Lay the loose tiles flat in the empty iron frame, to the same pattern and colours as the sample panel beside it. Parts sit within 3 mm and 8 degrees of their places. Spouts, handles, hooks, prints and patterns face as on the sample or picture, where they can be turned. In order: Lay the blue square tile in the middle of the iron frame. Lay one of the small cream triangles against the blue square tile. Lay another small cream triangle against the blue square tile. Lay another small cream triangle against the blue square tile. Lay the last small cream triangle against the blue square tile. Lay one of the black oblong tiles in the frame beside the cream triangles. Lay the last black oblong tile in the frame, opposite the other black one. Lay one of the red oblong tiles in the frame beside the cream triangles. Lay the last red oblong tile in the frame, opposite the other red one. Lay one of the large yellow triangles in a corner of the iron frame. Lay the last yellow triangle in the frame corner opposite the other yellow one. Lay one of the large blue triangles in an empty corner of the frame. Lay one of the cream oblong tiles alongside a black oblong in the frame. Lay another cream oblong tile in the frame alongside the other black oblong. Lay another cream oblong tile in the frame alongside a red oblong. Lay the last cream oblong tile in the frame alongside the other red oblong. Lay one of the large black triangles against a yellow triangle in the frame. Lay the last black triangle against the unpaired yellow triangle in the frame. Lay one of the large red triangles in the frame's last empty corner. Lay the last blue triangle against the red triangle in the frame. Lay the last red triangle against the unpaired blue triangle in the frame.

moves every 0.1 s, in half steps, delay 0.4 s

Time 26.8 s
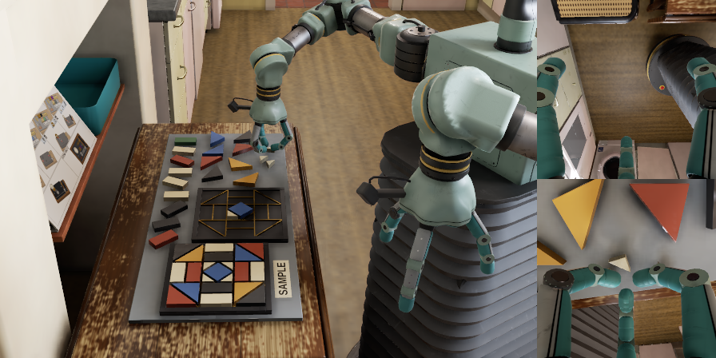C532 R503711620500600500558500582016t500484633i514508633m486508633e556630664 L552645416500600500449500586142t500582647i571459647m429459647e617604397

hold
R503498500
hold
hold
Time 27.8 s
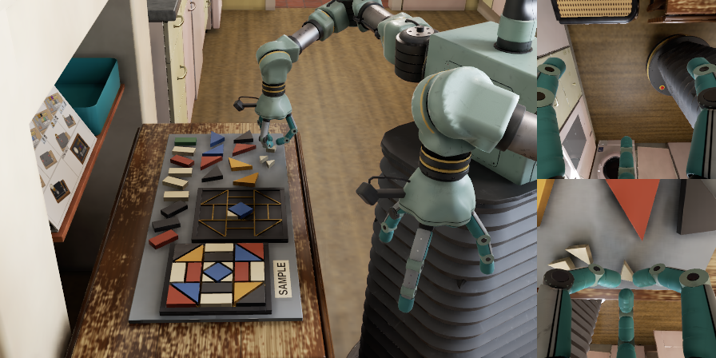C532 R505713627500600500546500589016t500484633i514508633m486508633e559629665 L552645416500600500449500586142t500582647i571459647m429459647e617604397

R502500499
R502498499
hold
hold
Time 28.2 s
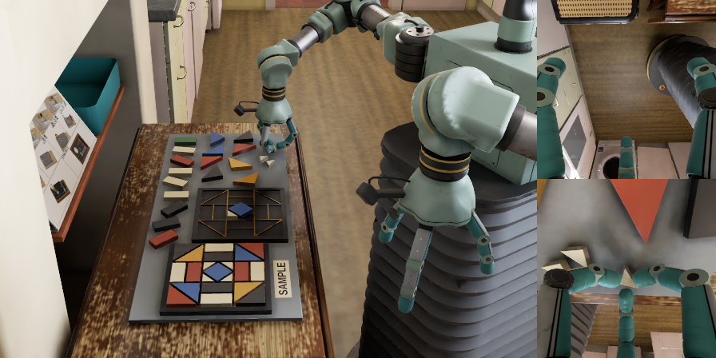C532 R505716627500600500544500590016t500484633i514508633m486508633e559629665 L552645416500600500449500586142t500582647i571459647m429459647e617604397

Rt500505500i495497500m505498500
hold
Rt500505500
Rt500500499i498499498m501499499
Rt500502497i496497496m504497496
Rt500503497i495497496m505497496
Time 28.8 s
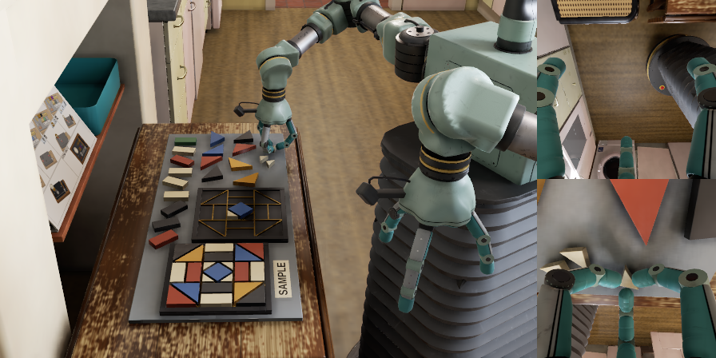C532 R505716627500600500544500590010t500487633i512507634m489507633e559630665 L552645416500600500449500586142t500582647i571459647m429459647e617604397

hold
hold
R502492499
R502486499
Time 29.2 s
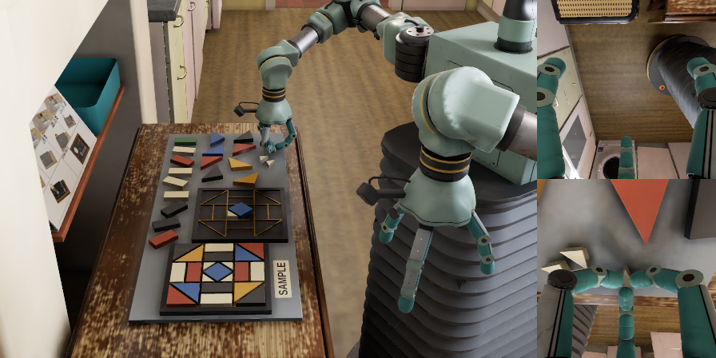C532 R505716627500600500544500590010t500487633i511506633m489506633e559629665 L552645416500600500449500586142t500582647i571459647m429459647e617604397

R502478496
R500472490
R497468472500498500500
R493466449500496500500
R487466413500492500500
R480468386500492500500
